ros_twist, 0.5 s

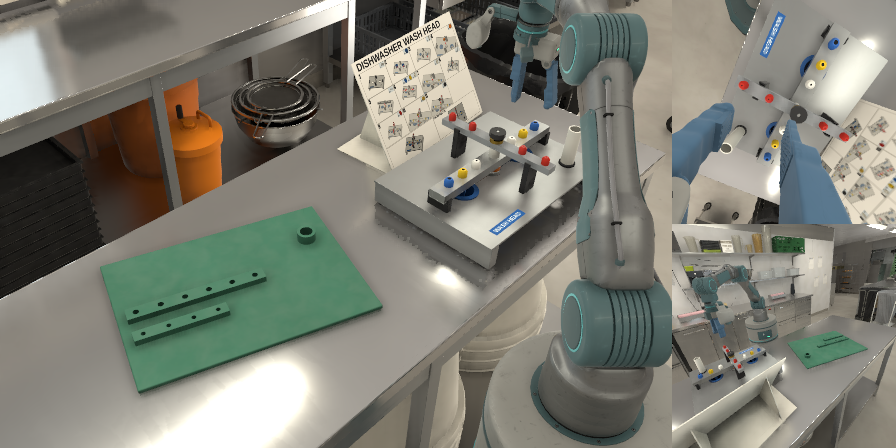R 650 -290 285, 0 0 -100, 86 52 0, 60. Base. Camera -402 640 1041, 69 -32 -64, -42 -91 1

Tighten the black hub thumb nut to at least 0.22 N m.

twist: {linear: {x: -0.033, y: -0.011, z: 0.007}, angular: {x: 0.01, y: 0.00, z: 0.28}}
gripper: {position: 0.060}
cmd_vel: {linear: {x: 0.000, y: 0.000}, angular: {z: 0.000}}
